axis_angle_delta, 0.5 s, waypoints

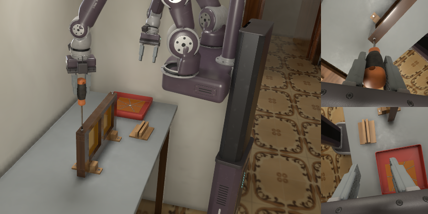R 387 -271 313, -8 42 -91, 98 19 0, 57. L 373 317 372, 0 0 -100, -74 -67 0, 33. Base. Camera -326 1354 928, 32 -84 -44, -92 -39 8

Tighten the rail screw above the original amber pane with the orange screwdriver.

right position: 0.0 0.0 0.0
left position: 0.0 -0.1 -0.4; rotation: 0.00 -0.01 -1.00 34.6; gripper: 0.0
base: 0.0 0.0 0.0
